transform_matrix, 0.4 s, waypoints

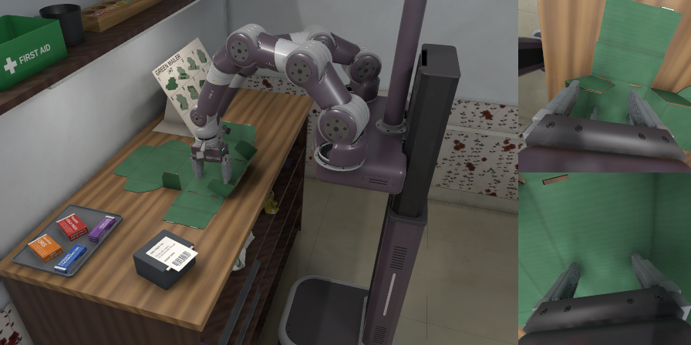R 497 1 15, 0 0 -100, -100 1 0, 94. L 457 112 88, -5 0 -100, 100 0 -5, 87. Base. Camera -23 1165 908, 24 -78 -57, -96 -29 -1
right matrix: -0.013 -1.000 0.001 0.497 -1.000 0.013 0.004 0.001 -0.004 -0.001 -1.000 0.015; gripper: 0.094
left matrix: 0.003 0.999 -0.049 0.457 1.000 -0.003 0.001 0.112 0.001 -0.049 -0.999 0.088; gripper: 0.087
base: 0.000 0.000 0.000

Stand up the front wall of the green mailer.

right matrix: -0.011 -1.000 0.000 0.494 -1.000 0.011 0.002 -0.001 -0.002 0.000 -1.000 0.005
left matrix: 0.004 1.000 -0.018 0.462 1.000 -0.004 0.001 0.112 0.001 -0.018 -1.000 0.087; gripper: 0.086
